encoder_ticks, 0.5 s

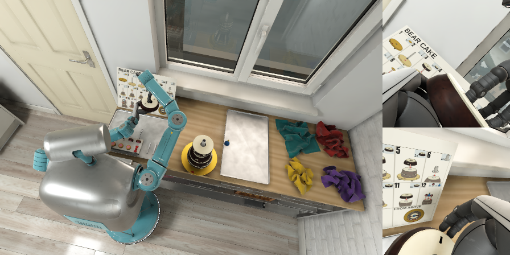R joints 112 18 -84 70 82 -107 101, 579 -117 267, -23 27 -93, 58 -73 -36, 48, tips 15 15 124, 24 78 126, 6 78 125. L joints 44 2 -58 107 -34 -66 141, 562 -93 237, 63 -77 -8, -77 -63 0, 36, tips 14 -12 124, 15 -82 125, 6 -44 71. Torso joints 258. Base. Camera -124 -408 1263, 49 3 -87, 18 -98 7
3322,2252,1087,2849,2980,834,3197,48,15,15,124,24,78,126,6,78,125,2552,2069,1389,3267,1660,1302,3651,36,14,-12,124,15,-82,125,6,-44,71,258,0,0,2048

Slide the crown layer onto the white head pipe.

3483,2186,995,2686,3112,813,3098,48,15,15,124,23,78,126,6,78,125,2700,2034,1420,3319,1793,1158,3575,37,15,-11,124,15,-82,125,6,-44,71,258,0,0,2048
